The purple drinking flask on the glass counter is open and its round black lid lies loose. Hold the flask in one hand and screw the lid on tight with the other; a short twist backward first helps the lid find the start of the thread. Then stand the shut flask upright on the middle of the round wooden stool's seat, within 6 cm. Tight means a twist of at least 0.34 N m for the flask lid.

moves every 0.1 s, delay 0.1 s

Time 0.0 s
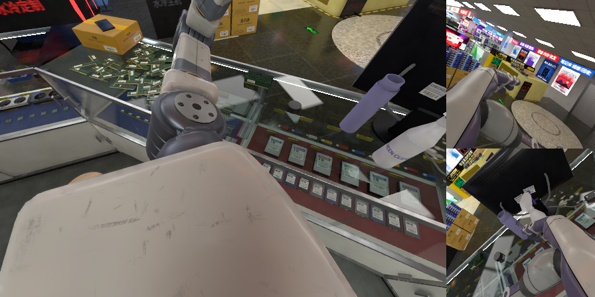C558 R599542261451534580587519545096t515488623i521606624m504606625r487607622l472604602e596591167 L556492372593520530521538410096t515512623i521394624m504394625r487393622l472396602e478556371 E571558

hold
E491498
E468493
E435486
E400478
E373472
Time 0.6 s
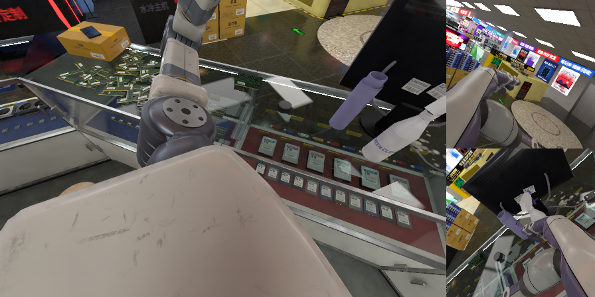C557 R596542271443534575582519554096t515488623i521606624m504606625r487607622l472604602e602592176 L542492376590520540530538413096t515512623i521394624m504394625r487393622l472396602e464556368 E565557

E357469
E356469
E369471
E395477
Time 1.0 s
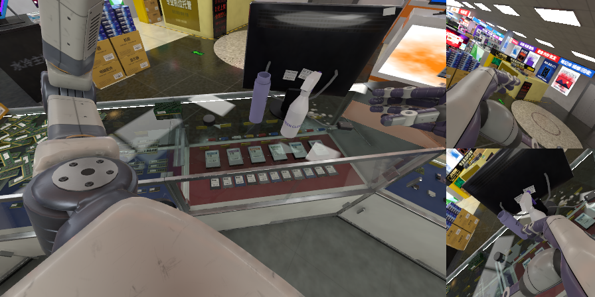C549 R555545318410534528536519591096t515488623i521606624m504606625r487607622l472604602e615594244 L450495372550520584575538446096t515512623i521394624m504394625r487393622l472396602e392559320 E529549

E433485
hold
hold
hold
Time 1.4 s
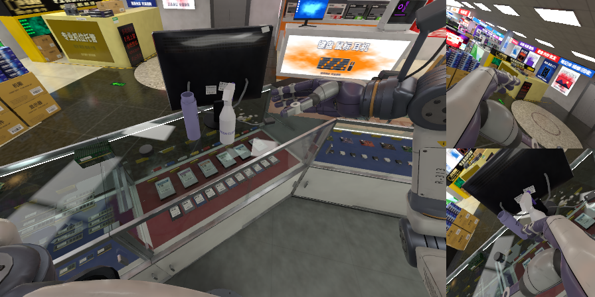C545 R528546329406534501509519598096t515488623i521606624m504606625r487607622l472604602e607596276 L412496352524520595587538470096t515512623i521394624m504394625r487393622l472396602e370560285 E513545

hold
hold
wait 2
R500496500e500496500 L500496500e500496500
R500488500e500488500 L500488500e500488500
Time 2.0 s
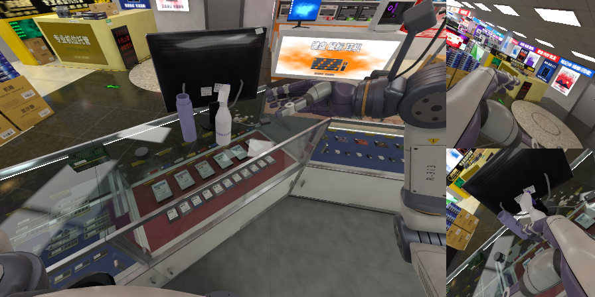C545 R527546330406534500507520598096t515488623i521606624m504606625r487607622l472604602e606596277 L410496350523520595588538471096t515512623i521394624m504394625r487393622l472396602e369560284 E512545

R500480500e500480500 L500480500e500480501
R500475500e500475501 L500475500e501476503
R500474499e500475502 L500474499e502476503
R500476500e500477501 L500476500e501477502
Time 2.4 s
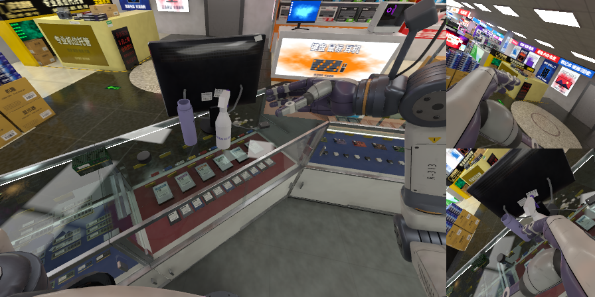C545 R527545330406534500507519598096t515488623i521606624m504606625r487607622l472604602e606595278 L410495350523520595588538471096t515512623i521394624m504394625r487393622l472396602e370560285 E512545

R500484500e500483497 L500484501e498481496
L500493501
hold
hold
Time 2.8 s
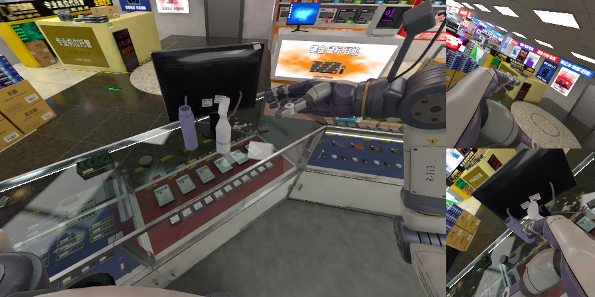C545 R527547329406534500507519598096t515488623i521606624m504606625r487607622l472604602e606596277 L410496350523520595588538471096t515512623i521394624m504394625r487393622l472396602e369560284 E512545

hold
hold
L504514503501500497500
L509530506502500494500
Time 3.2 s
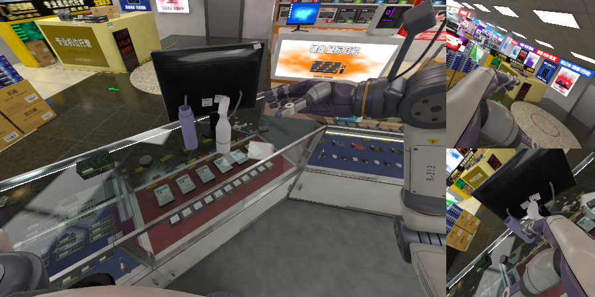C545 R527546329406534500507519598096t515488623i521606624m504606625r487607622l472604602e606596277 L410498351523520595588537471096t515512623i521394624m504394625r487393622l472396602e369561283 E512545

L514547511502500492500
L516555513503500491500
L517563515503500490500
L519567516503500490500e516556496
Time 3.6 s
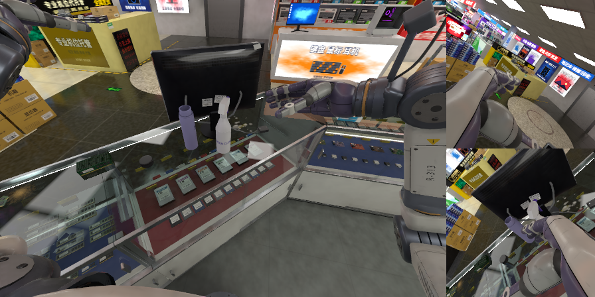C545 R527546329406534500507519598096t515488623i521606624m504606625r487607622l472604602e606596277 L417518356525513596592528472096t515512623i521394624m504394625r487393622l472396602e372577282 E512545

L520568517502500491500e516552491
L520569516502500492500e518548487
L520568516501499493500e521549487
L520567517501499493500e522545485
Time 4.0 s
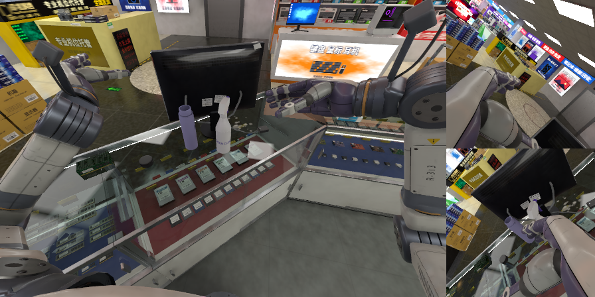C545 R527546329406534500507519598096t515488623i521606624m504606625r487607622l472604602e606596277 L424545362526507596595518473096t515512623i521394624m504394625r487393622l472396602e379597277 E512545

L520567519501500494500e523541483
L520568519501501494500e523538481
L520567519501501495500e524534483
L520566520500501496500e524529486
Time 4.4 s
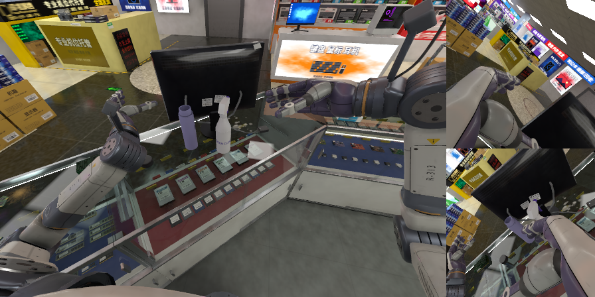C545 R527546329406534500507519598096t515488623i521606624m504606625r487607622l472604602e606596277 L431568369526503596596511473096t515512623i521394624m504394625r487393622l472396602e386609272 E512545

L520564521500502496500e525526488
L519562522499503496500e532530486
L518557522499504497500e539532485
L516550521498504497500e544531484
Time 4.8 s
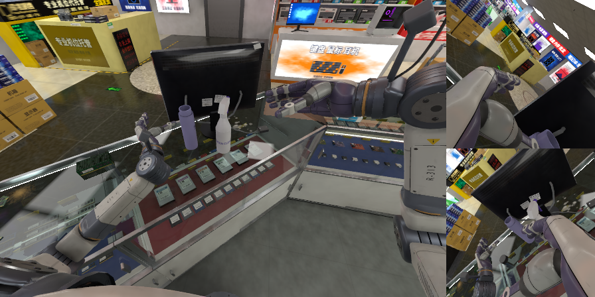C545 R527546329406534500507519598096t515488623i521606624m504606625r487607622l472604602e606596277 L440597378530502595595506470096t515512623i521394624m504394625r487393622l472396602e401624265 E512545

L513541519498505498500e542525487
L511535518497505498500e536519491
L508528518497505498500e523511499
L506520516497505498500e515505503
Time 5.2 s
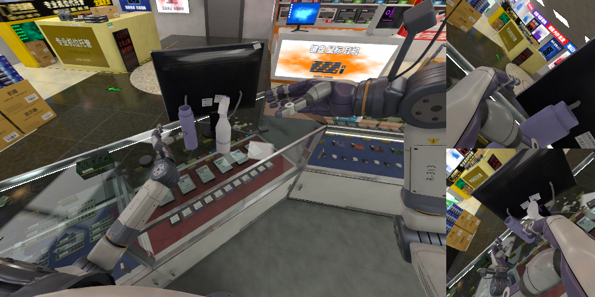C545 R527546329406534500507519598096t515488623i521606624m504606625r487607622l472604602e606596277 L445610385536504593593502464096t515512623i521394624m504394625r487393622l472396602e413631262 E512545

L503511510e508502502
hold
hold
hold
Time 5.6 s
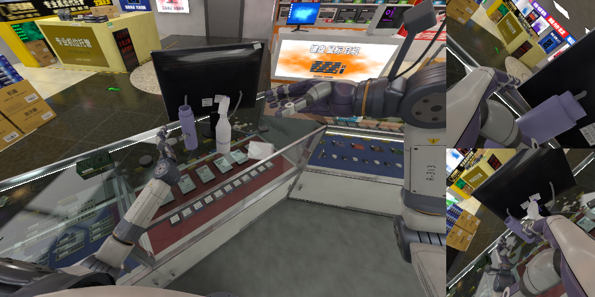C545 R527546329406534500507519598096t515488623i521606624m504606625r487607622l472604602e606596277 L447614388540505592592500460096t515512623i521394624m504394625r487393622l472396602e418633262 E512545

hold
L505505510t500496501i500505501m500505500r500505500l500503502
L511510521e522504514
L517512531i500506501m500505500r500505500l500503502e535505521
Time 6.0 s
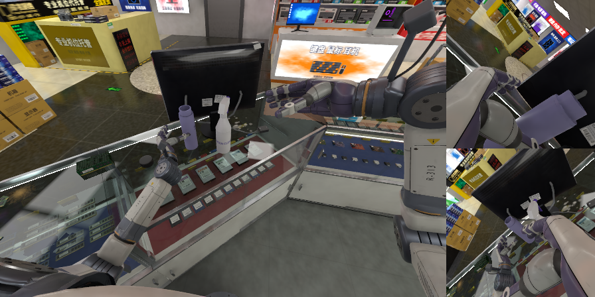C545 R527546329406534500507519598096t515488623i521606624m504606625r487607622l472604602e606596277 L449616392540505592592500460096t515509624i521399625m504398625r488397622l472398604e421634265 E512545

L518510535t500497501i500501500m500501500r500504500l500503502e534501526
L518507536t500489502i500505501m500502500
L515504532t500497500i500501500m500501500
L512502526t500490501i500505501m500503500
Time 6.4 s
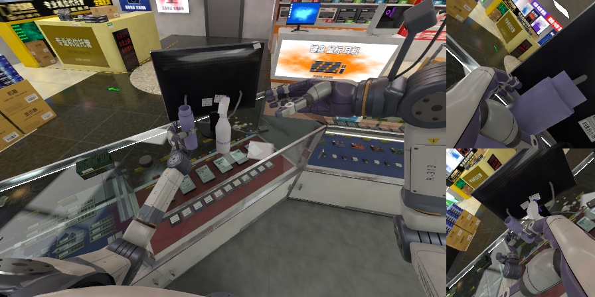C545 R527546329406534500507519598096t515488623i521606624m504606625r487607622l472604602e606596277 L454619404540505592592500460086t515502626i521402626m504400625r488401622l472401605e431633273 E512545

L509501520t500481501i500510501m500507500
L506500512t500504499i500499499m500501500
L502500504499501500500i500495499
L500500500
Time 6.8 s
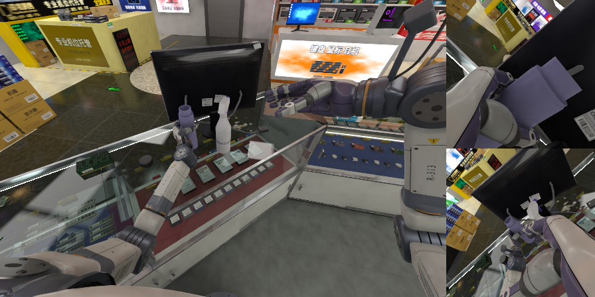C545 R527546329406534500507519598096t515488623i521606624m504606625r487607622l472604602e606596277 L458619411540505591592500460081t515500625i521404626m504403625r488401622l472401605e437631281 E512545

hold
hold
Lt500495500i500505500m500505500r500505500l500502501
hold
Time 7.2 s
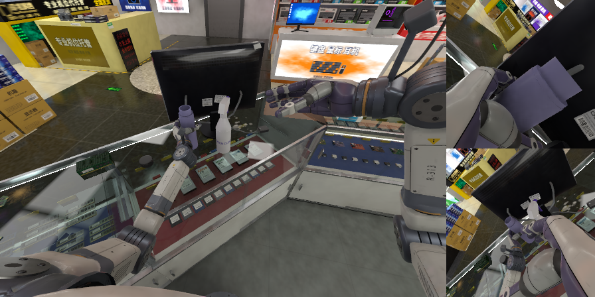C545 R527546329406534500507519598096t515488623i521606624m504606625r487607622l472604602e606596277 L458619411541506591591500459088t515505624i521402626m504402625r488401622l472401605e436631281 E512545

Lt500495500i500504500m500505500r500505500l500502501
Lt500495500i500504500m500505500r500505500l501503501
Lt500495500i500504500m500505500r500505500
Lt500495500i500504500m500505500r500505500l500502501
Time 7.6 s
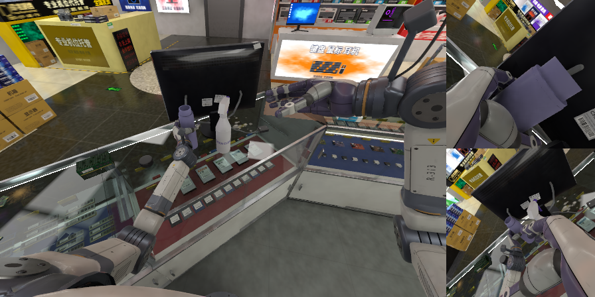C545 R527546329406534500507519598096t515488623i521606624m504606625r487607622l472604602e606596277 L458619411541506591591500459072t515497624i521409626m504410625r488409622l473405607e436631281 E512545

Lt500495500i500504500m500505500r500505500l500507502
Lt500495500i500504500m500505500r500505500l500511502
Lt500496500i500504500m500505500r500505500
Lt500496500i500504500m500505500r500505500l500506500
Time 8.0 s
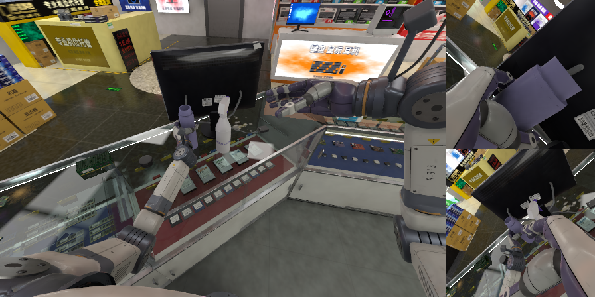C545 R527546329406534500507519598096t515488623i521606624m504606625r487607622l472604602e606596277 L457619411541506591591500459061t515491624i521414626m504416625r488415622l473415609e436631281 E512545

Lt500496500i500504500m500505500r500505500l500499500
Lt500496500i500505500m500505500r500505500l500499500
Lt500501500i500505500m500505500r500505500
Li500505500m500505500r500505500
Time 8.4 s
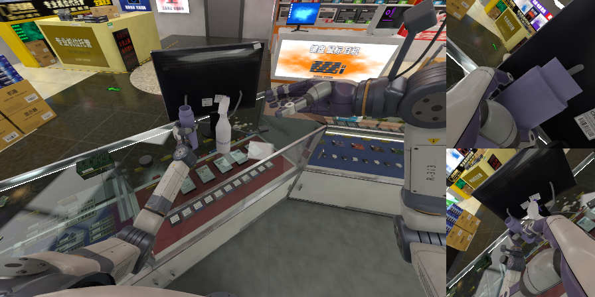C545 R527546329406534500507519598096t515488623i521606624m504606625r487607622l472604602e606596277 L458619411541506591591500459053t515488624i521419626m504421625r488420622l472414609e436631281 E512545

Li500505500m500505500r500499500
Li500505500m500499500r500499500
Li500505500
Lt500492499m500503499r500501500l500502500
Lt501476497i500511498m500508498r500503500
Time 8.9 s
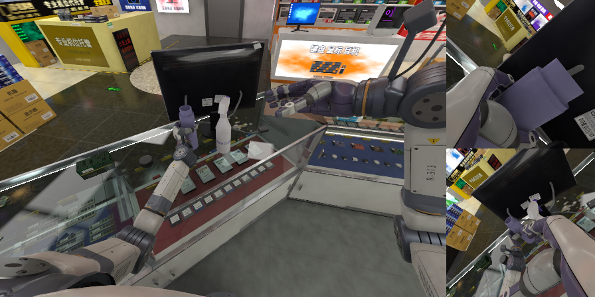C545 R527546329406534500507519598096t515488623i521606624m504606625r487607622l472604602e606596277 L458619411541506591591500459052t515491624i521425626m504422625r488421622l473415609e436631281 E512545

Lt503462491i500518495m500512497r500505499l500503501
L499497498t503460490i499521494m500512497r500506499l500503501
L498491493t503461489i499522494m500514497
L500486485l500502500
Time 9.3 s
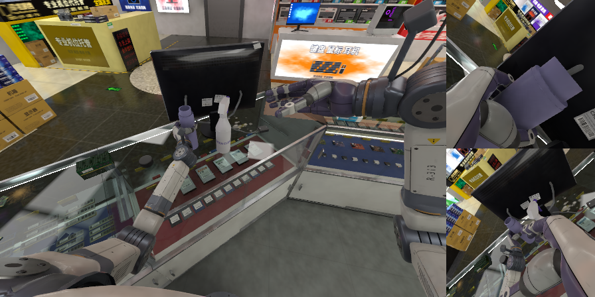C545 R527546329406534500507519598096t515488623i521606624m504606625r487607622l472604602e606596277 L457619411540506591591500459045t516485624i520425625m504425625r487423621l472417610e436631281 E512545

L505484476501502500500r501506499e488504486
L511488467500504500500
L517492459500506500500
L521497454500507500500e489509467
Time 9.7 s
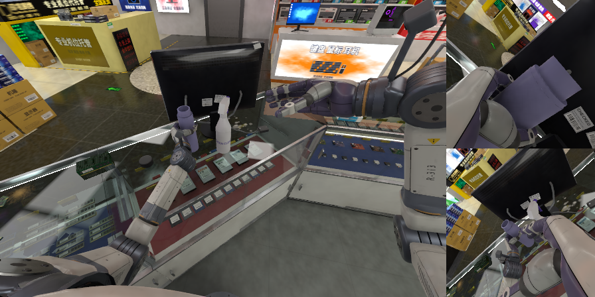C545 R527546329406534500507519598096t515488623i521606624m504606625r487607622l472604602e606596277 L460614401543506590590500457045t516485624i520425625m504425626r488423621l472417609e432633275 E512545

L522499454500507500500e490508466
L520499457500506500500e491506468
L519499461500506500500e494504471
L517499465500505500500t501462490m501513496l501502500e494503474
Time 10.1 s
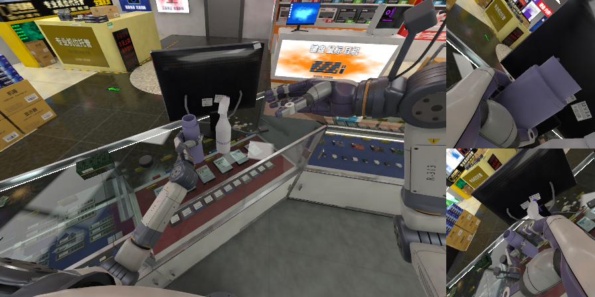C545 R527546329406534500507519598096t515488623i521606624m504606625r487607622l472604602e606596277 L469614383551506586586500449045t516485624i520425625m504425626r488423621l472417609e429636262 E512545

L515500470500505500500e495502478
L512500475500504500500e496501481
L510499480501503500500e497501485
R500500500 L507499485501502500500e498500489
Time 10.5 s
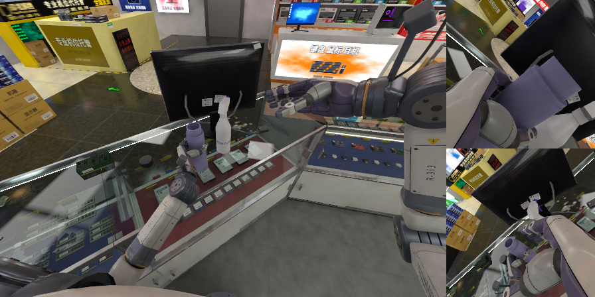C545 R527546329406534500507519598096t515488623i521606624m504606625r487607622l472604602e606596277 L475614371556506583583500444045t516485624i520425625m504425626r488423621l472417609e427637252 E512545

Le498500495
hold
hold
hold
B500500505
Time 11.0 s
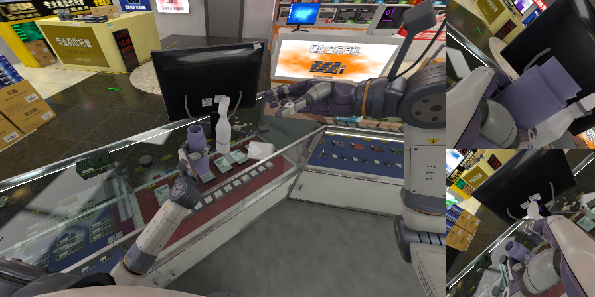C545 R527546329406534500507519598096t515488623i521606624m504606625r487607622l472604602e606596277 L476614368557505582582500443045t516485624i520425625m504425626r488423621l472417609e426637249 E512545

B500500514
L500499499499500500500 B500500525
B500500536
B500500545
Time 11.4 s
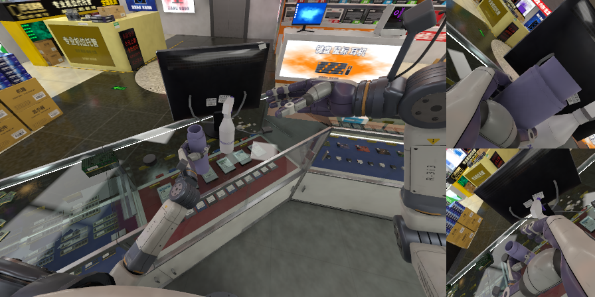C545 R527546330406534500507519598096t515488623i521606624m504606625r487607622l472604602e605596277 L476614368557506582582500443045t516485624i520425625m504425626r488423621l472417609e426637250 E512545

B500500554
B500500562
B500500569
L500500500 B500500575
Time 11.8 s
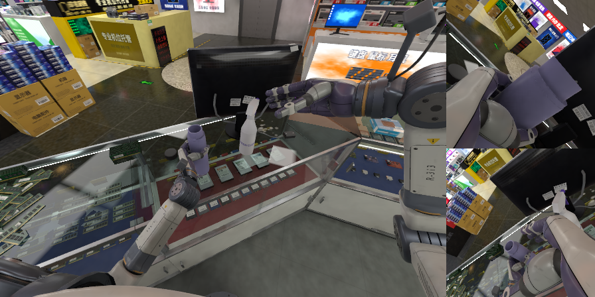C545 R527546330406534500507520598096t515488623i521606624m504606625r487607622l472604602e606596277 L476614368557506582582499443045t516485624i520425625m504425626r488423621l472417609e426637250 E512545

B500500580
B500500584
B500500586
B500500585
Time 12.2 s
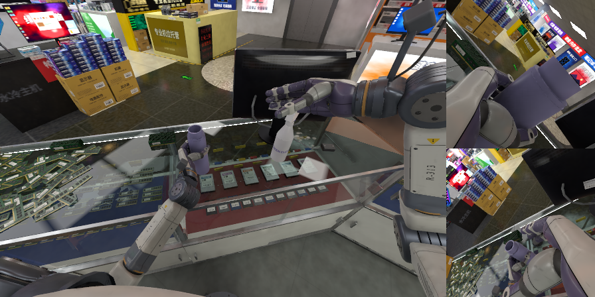C545 R527546329406534500507520598096t515488623i521606624m504606625r487607622l472604602e606596277 L476614368557506582582499443045t516485624i520425625m504425626r488423621l472417609e426637250 E512545

B500500585
B500500583
Lt500462490m500514496r500505499l502503500 B500500578
B500500574
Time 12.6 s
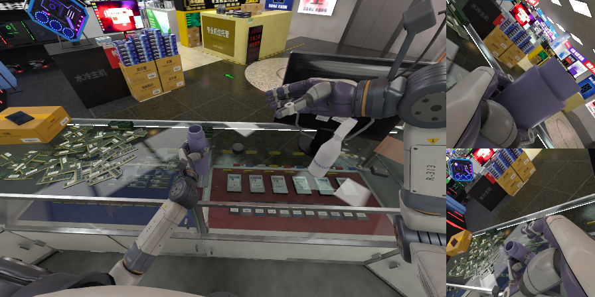C545 R527546329406534500507520598096t515488623i521606624m504606625r487607622l472604602e604596280 L476614368557506582582499443045t516485624i520425625m504425626r488423621l472417609e425637248 E512545

B500500568
B500500560
B500500552
B500500543
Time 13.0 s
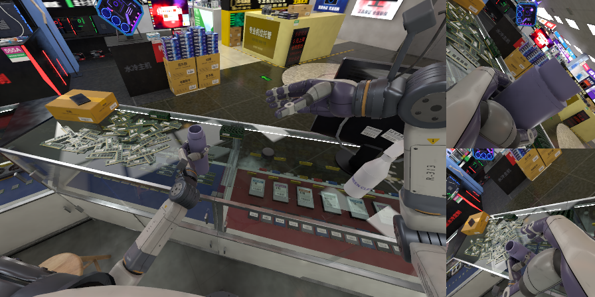C545 R527546329406534500507520598096t515488623i521606624m504606625r487607622l472604602e605596279 L476614368557506582582499443045t515485624i520426625m504425626r487423621l473417609e426637248 E512545

B500500533
B500500523
Lm501514495l500503501 B500500512
hold
